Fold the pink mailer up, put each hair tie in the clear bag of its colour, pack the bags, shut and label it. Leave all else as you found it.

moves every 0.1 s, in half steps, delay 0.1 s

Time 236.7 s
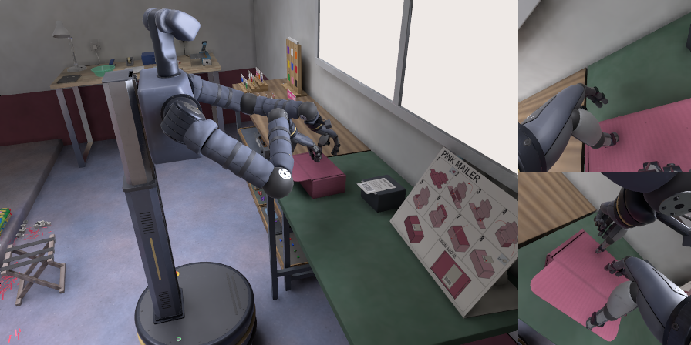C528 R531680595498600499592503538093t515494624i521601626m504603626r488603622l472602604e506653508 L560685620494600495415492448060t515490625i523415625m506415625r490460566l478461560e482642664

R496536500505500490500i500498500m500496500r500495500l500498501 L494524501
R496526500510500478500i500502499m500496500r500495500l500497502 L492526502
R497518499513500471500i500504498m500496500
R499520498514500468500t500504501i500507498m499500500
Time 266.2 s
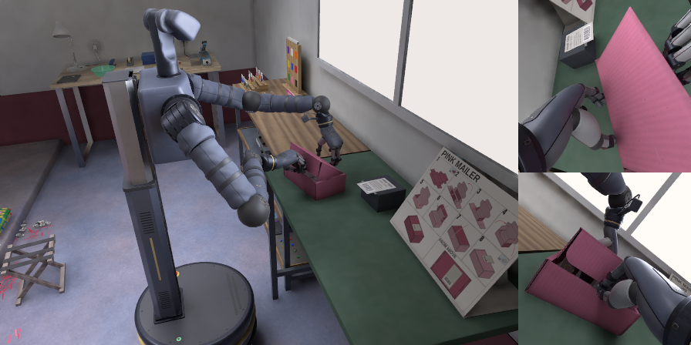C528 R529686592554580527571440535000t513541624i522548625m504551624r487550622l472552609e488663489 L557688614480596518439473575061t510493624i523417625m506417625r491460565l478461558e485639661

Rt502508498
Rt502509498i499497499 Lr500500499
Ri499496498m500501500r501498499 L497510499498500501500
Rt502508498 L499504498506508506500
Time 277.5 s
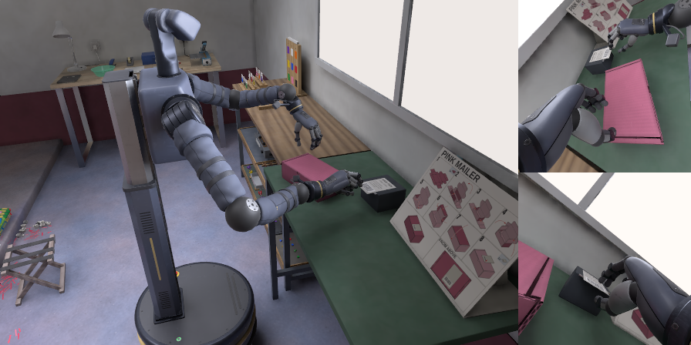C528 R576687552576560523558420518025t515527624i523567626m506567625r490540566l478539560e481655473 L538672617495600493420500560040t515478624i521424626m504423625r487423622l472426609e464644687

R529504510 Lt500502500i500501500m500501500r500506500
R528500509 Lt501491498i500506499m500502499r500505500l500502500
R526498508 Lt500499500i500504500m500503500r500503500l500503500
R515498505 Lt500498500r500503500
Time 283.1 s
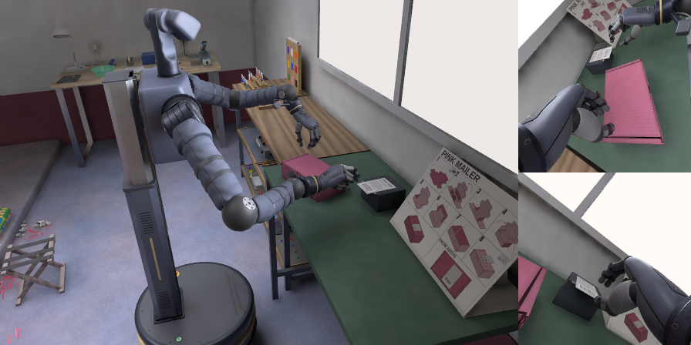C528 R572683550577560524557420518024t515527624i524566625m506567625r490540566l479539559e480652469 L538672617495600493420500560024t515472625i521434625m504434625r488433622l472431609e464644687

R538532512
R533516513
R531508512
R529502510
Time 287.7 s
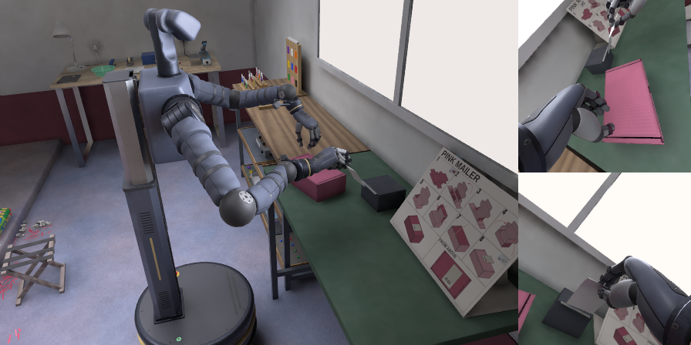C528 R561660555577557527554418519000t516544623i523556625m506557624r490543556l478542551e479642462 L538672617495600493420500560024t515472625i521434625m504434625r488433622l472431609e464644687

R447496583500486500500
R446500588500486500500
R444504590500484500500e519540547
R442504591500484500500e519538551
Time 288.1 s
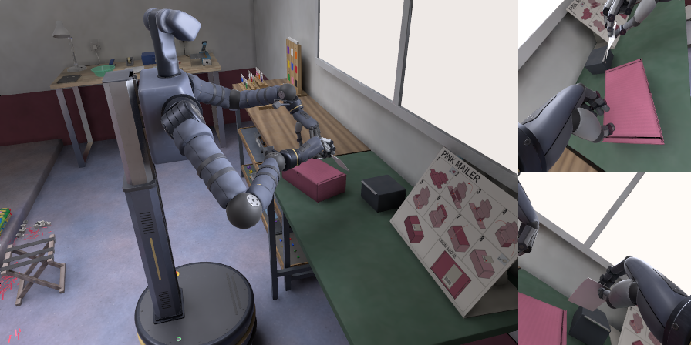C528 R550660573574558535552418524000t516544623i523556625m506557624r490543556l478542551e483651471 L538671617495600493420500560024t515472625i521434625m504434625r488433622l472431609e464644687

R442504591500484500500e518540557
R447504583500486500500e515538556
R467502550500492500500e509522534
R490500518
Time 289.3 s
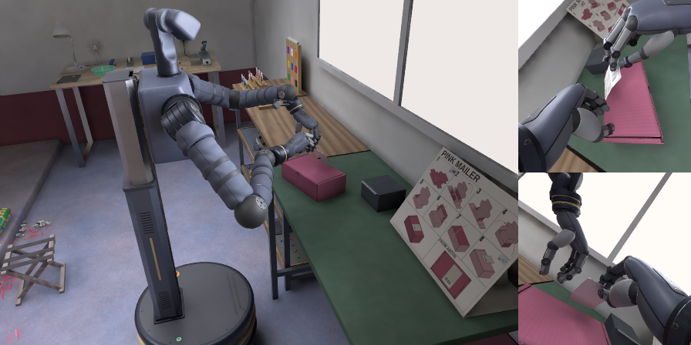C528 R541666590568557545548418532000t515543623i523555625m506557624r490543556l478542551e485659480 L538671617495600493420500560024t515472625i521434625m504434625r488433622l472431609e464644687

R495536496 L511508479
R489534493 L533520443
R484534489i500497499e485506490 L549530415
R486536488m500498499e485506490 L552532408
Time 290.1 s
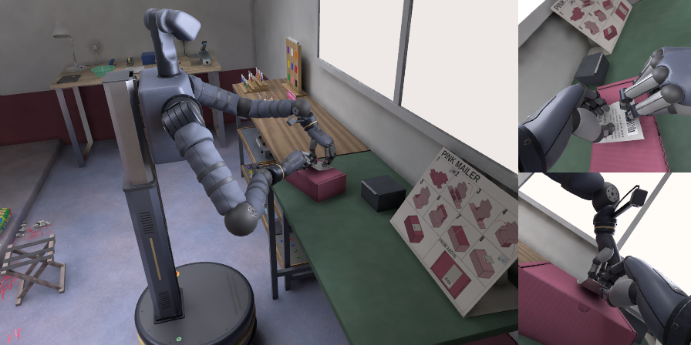C528 R536682587568557545548418532000t515544624i524555624m506557624r490543556l478542551e478663478 L550683595495600493421500561024t515472625i521434625m504434625r488433622l472431609e476648667

L502504499
R500500500
hold
hold
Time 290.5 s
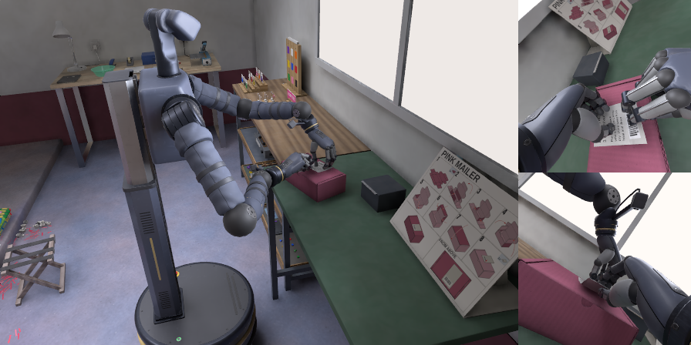C528 R536682587568558545548418532000t515544624i524555624m506557624r490543556l478542551e478663478 L550683594495600493420500561024t515472625i521434625m504434625r488433622l472431609e476648667

hold
hold
R500498500
hold
hold
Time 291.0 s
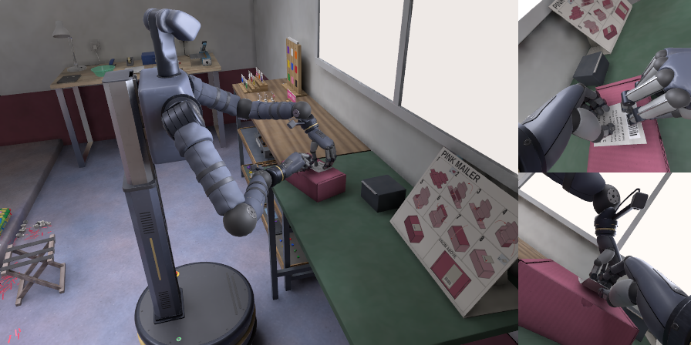C528 R536682587568558545548418532000t515543624i524555624m506557624r490543556l478542551e478663478 L550683594495600493420500561024t515472625i521434625m504434625r488433622l472431609e476648667

Rm500497499
Lt500501500
R500500500500502500500
R500500500500506500500
R497500499500508500500
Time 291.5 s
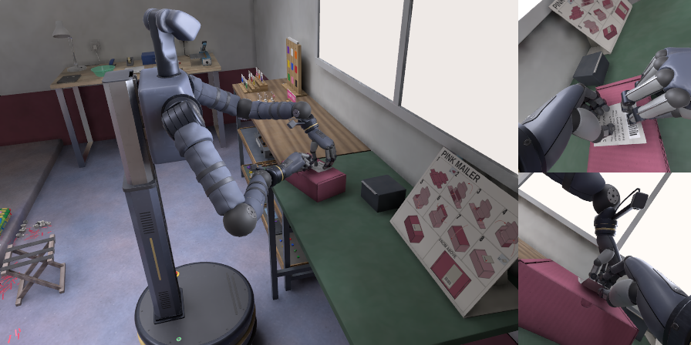C528 R536682587569558544549418531000t515543624i524555624m506556624r490543556l478542551e478664479 L550683594495600493420500561024t515473625i521434625m504434625r488433622l472431609e476648667

R497500499500506500500
R500500500500504500500 L500508500
Ri499498500 L498516501
Rt500505498 L498522501t500499500
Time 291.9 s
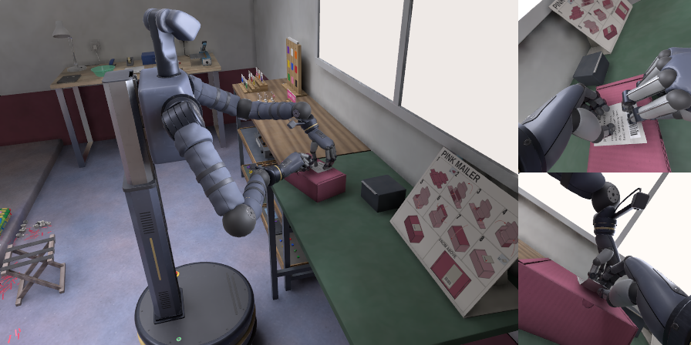C528 R536682587570558542550418529000t515543624i524555624m506556624r490543556l478542551e477665480 L550684594496600493420501561025t515473625i521434625m504434625r488433622l472431609e476649667

Rt501506498 L498528501m500500501
Rt501508497 L497528502501498502500
Lm500499502e495504503
Lt500498499
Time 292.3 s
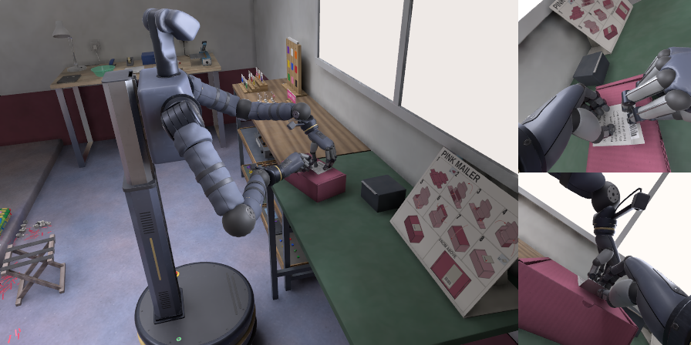C528 R536682587570558541550418529000t515542624i523554625m506556624r490543556l478542551e477665480 L550684594496600493420501560025t515474625i521434625m504435624r488433622l472431609e476649667

Lm500498502
Rt500506498m500499499 Lt500497499
Rt500502500i500499500m500499500 Li500499500
Rt500499500i500501500m500501500 Lt501492499i500502500m500499501
R500498500t500497500i500502500m500502500 Lt501485497i500506499m500501501
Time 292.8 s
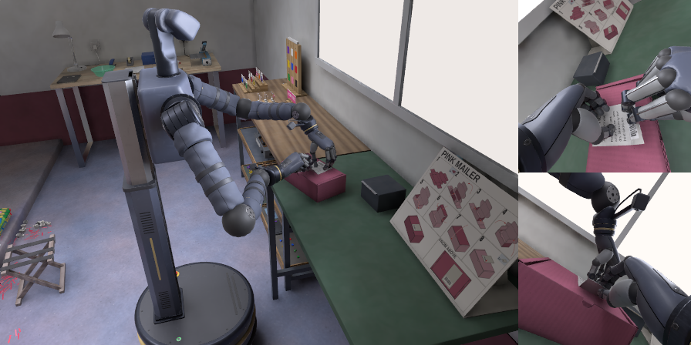C528 R536682587570558542550418529000t515542624i523555625m506556624r490543556l478542551e477665480 L550684594497600492420502560025t515474624i521433625m504435624r488433622l472431609e476649667

Rt500497500i500504500m500504500 Lt502480495i500509498m500503500
Rt500496499i500505500m500505500 Lt501486496
Rt501490499i500507500m500507500r500500503l501498502 Lt499511502i500495501m500498502
Rt501489499m500504500r500499504l501497504 Lt498516504m500497503
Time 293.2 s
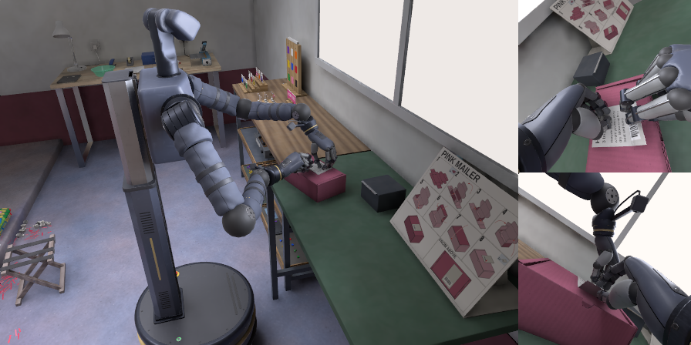C528 R536682587570557542549418529008t514536624i523559625m506560624r490543556l478542551e477665480 L551685594497600492420503560003t517457620i521442623m504436623r488435621l472431609e476649667

Rt501491500m500503501r500498507l500499504 Lm500496504r500498501
Rt501495500i500502501r500499504l500499503 Li501496501r500498501
Rr500501503 Lt500507502m500496504r500498501
Rt501499500r500500502l500500502 Lm500495504r500498501
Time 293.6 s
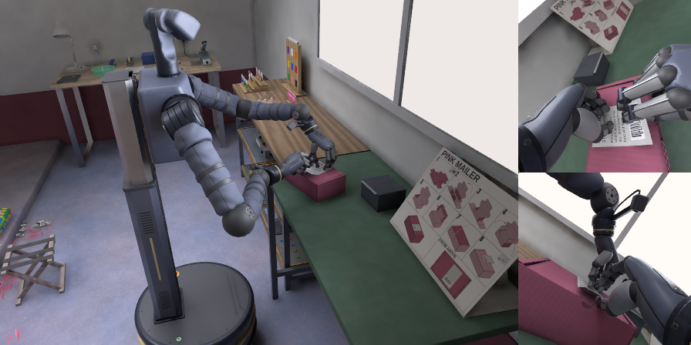C528 R536682587571557542549418529022t515526624i523564625m506564625r490541562l478540555e477665480 L551684594497600492420503560019t515469623i521434625m504436624r488434621l472431609e476649667

Rl500500502 Lt500507502
Rt501500500r500500502 Lm500494504
Rt501501500r500500502l501500502 Lt500507501i500501500
Rt501502500 Lt500507501m499493504
Rr500499501 Lt500507501
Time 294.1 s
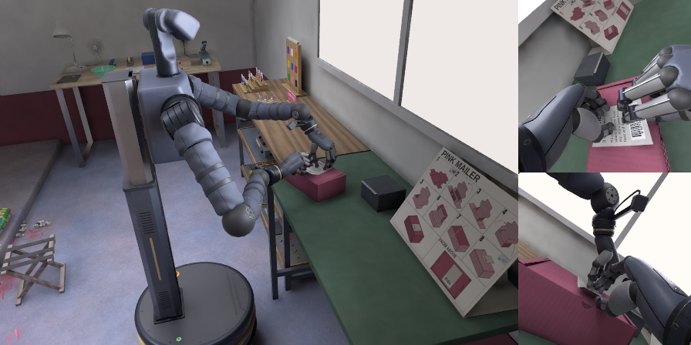C528 R536682587571557542549418529022t515527624i523564626m506565625r490541565l479539558e477665480 L551684594497600492420503560022t515472624i521434625m504436624r488432622l472431609e476649667

Rt501502500l500500501
Lm500492504
R505502501t500501500 Lr500501499
Lm500492504
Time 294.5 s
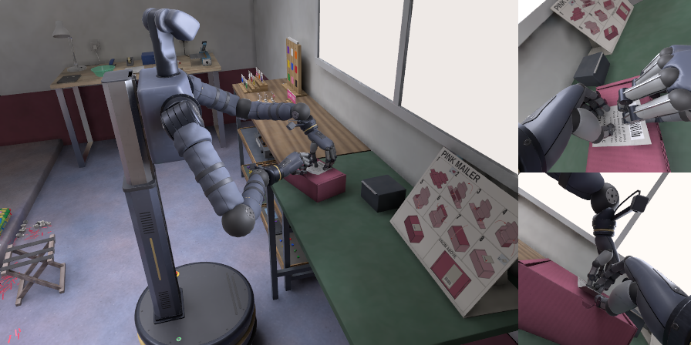C528 R536682587570557542549418529021t515529624i523564626m506565625r490540566l479539559e477665480 L550684594497600492420502560024t515474624i521434625m504435625r488432622l472431609e476649667

R505502501 Lm500491505
hold
Lt500504501
Lm500490505
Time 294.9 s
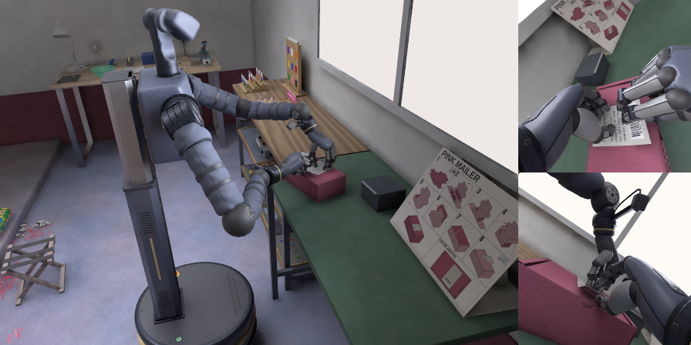C528 R536682587570557542549418529020t515529624i523564626m506565625r490540566l478539559e477665480 L550684594497600492420503560026t515475625i521434625m504435625r488433621l472431609e476649667

R494500494 Lt500502500
R480498482 Lt500501500
R478492467 Lm500489504
R487484454
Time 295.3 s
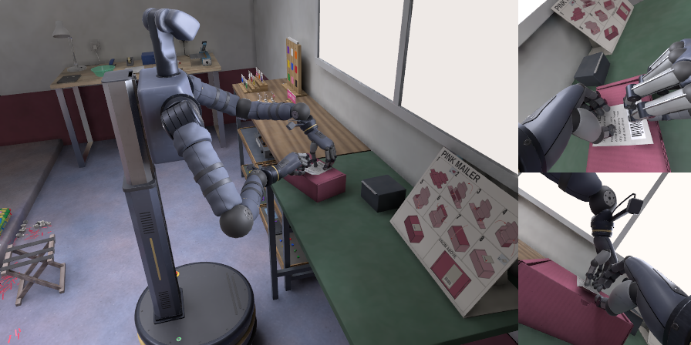C528 R532681583571557542549418529020t515529624i523564626m506564625r490540566l478539559e475663476 L550684594498600492420503560026t515475625i521434625m504435625r488433621l472431609e476649667

R504476441e498452445 Lt499500500
R524470432498500504500 Lt500499500
R542470426493498511500 L498518501m500489505
R550474428488496519500 L498500501501498506500
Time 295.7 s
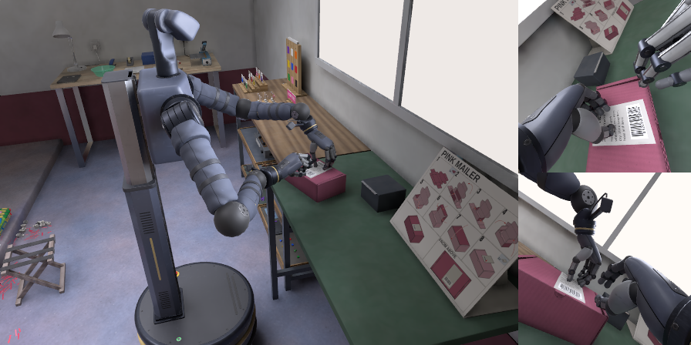C528 R536675569568561541552421532020t515529624i523564626m506564625r490540566l478539559e474650463 L550684594497600493420502560025t515474625i521434625m504434625r488433621l472431609e476649668

R557478431484496524500 L498490501500490504500t500499500
R558480433481496527500 L498490501499478503500t500499500m499491503
R556480434481496527500 L497494502499470503500m499497500
R553480433481498527500 L496496500500468500500t500499500m500507497
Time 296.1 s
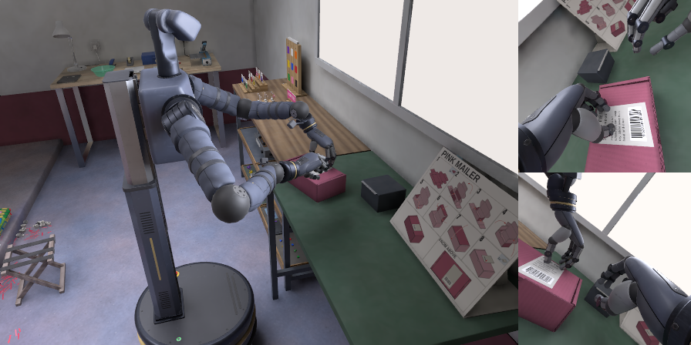C528 R547671553553578534565437543020t515529624i523564626m506564625r490540566l478539559e475630454 L550682595496600492412500548030t515473625i521434625m503423630r488433621l472431609e476649668

R551482437481498527500 L497498499500468500500m500510496
R547484442485498525500 L498500501500470500500
R542488449487498522500 L498502501500472500500m500504498
R525492468492498514500 L498500501500470500500
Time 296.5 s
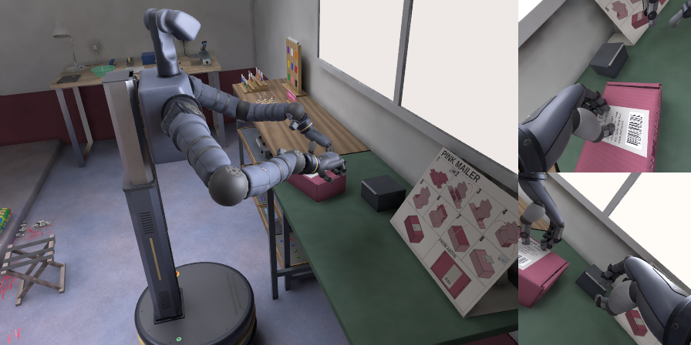C528 R557668540537589525574455550020t515529624i523564626m506564625r490540566l479539559e476618451 L549682595498600491403501526024t515473625i521434625m504433626r488433621l472431609e475651666

L497500499500468500500
L496500500500466500500
R498502501 L496500500501466502500
L498500501503466501500e507502480
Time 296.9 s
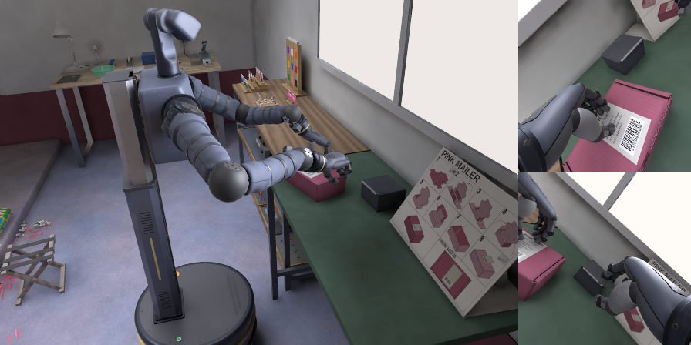C528 R558667538535591524575458551020t515529624i523564626m506564625r490540566l479539559e476617451 L549682595500600490400500501024t515473625i521434625m504434625r488433621l472431609e475654662

L500502500502466499500
L500508500500470500500
R500500500 L499516498500476500500
L500524500500486500500
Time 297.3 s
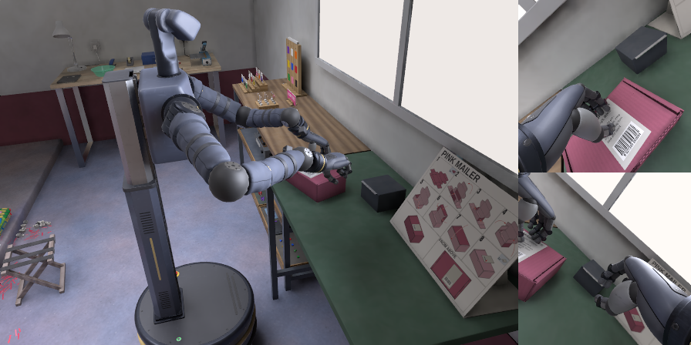C528 R558667538535591524575458551020t515529624i523564626m506564625r490540566l478539559e476617451 L549683595502600491402500478024t515473625i521434625m504434625r488433621l472431609e476655657

L499528498500494500500
L491510496501498502500
L482494490500496504500m500498502
L469492476499492503500i499499500
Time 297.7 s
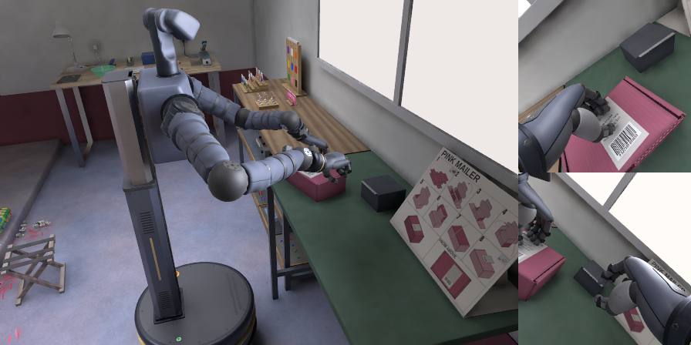C528 R558667538535591524575458551020t515529624i523564626m506564625r490540566l478539559e476617451 L547684594503600491403500474024t515473625i521434625m504433625r488433621l472431609e476656656

L459500466500490500500e499510482
L466516474500494500500
L485526490m500501500
L487510494
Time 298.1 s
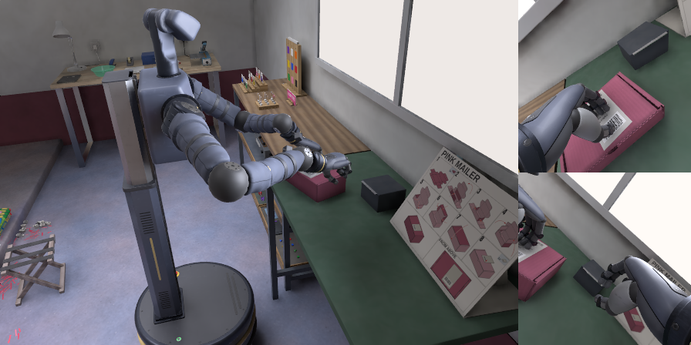C528 R558667538535590524575457551020t515529624i523564626m506564625r490540566l478539559e476617451 L542684589505600492405502469025t515473625i521433625m504432624r488433621l472431609e475658653

L481492488500500504500i500501500
L467490476
L453498465
L462516476
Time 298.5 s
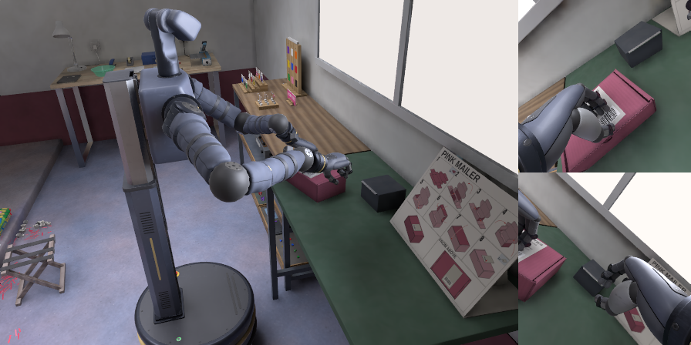C528 R558667538535591524575458551020t515529624i523564626m506564625r490540566l478539559e476617451 L534684584503600492405501469024t515473625i520434625m504434626r488433621l472431609e474660650

L485526490
L497506499
L497486499e508490502
L500484500
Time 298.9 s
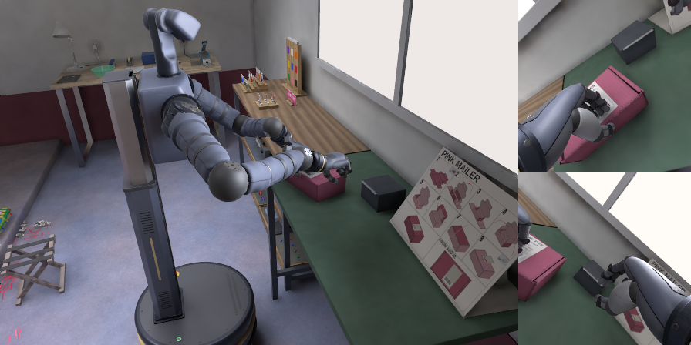C528 R558667539535591524575458551020t515529624i523564626m506564625r490540566l479539559e476617451 L532684583503600492405500469024t515473625i520434625m504434625r488433621l472431609e474660650

hold
L498496501
hold
hold
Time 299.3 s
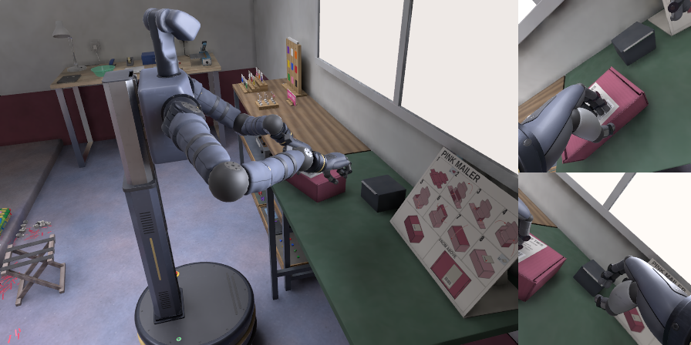C528 R558667538535591524575458551020t515529624i523564626m506564625r490540566l478539559e476617451 L532682583503600492405500469024t515473625i520434625m504434626r488433621l472431609e475660650

hold
hold
R496498500
hold
hold
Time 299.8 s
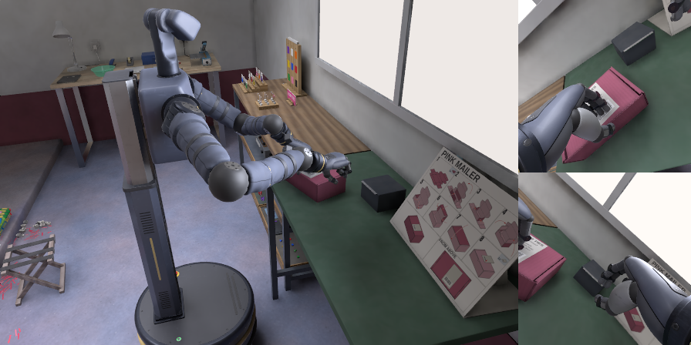C528 R557667539535591524575458551020t515529624i523564626m506564625r490540566l478539559e476617451 L532682583503600492405500469024t515473625i520434625m504434626r488433621l472431609e475659650

hold
Rt500492500i500508499m500508500 L487472529500506500500t500507500i501493500m500493500r500493500l500494500
Rt500486500i500515499m500515500 L471444560500512500500t500513500i501487500m500487500r500487500l500487500e492484565
L462442576500512500500e492466588
